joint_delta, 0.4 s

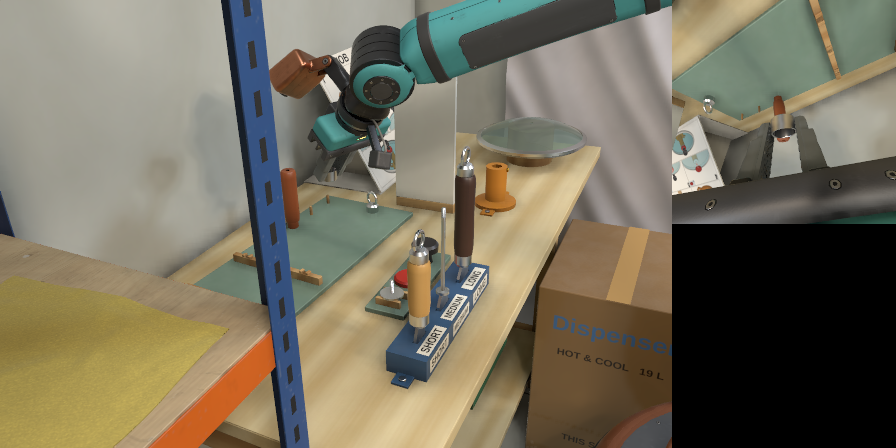R joints -28 -2 112 -30 43 52, 682 246 175, 59 -7 -80, 11 99 0, 25. Camera -19 897 545, 66 -61 -44, -70 -71 -6

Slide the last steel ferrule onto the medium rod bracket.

R469392542608513315476
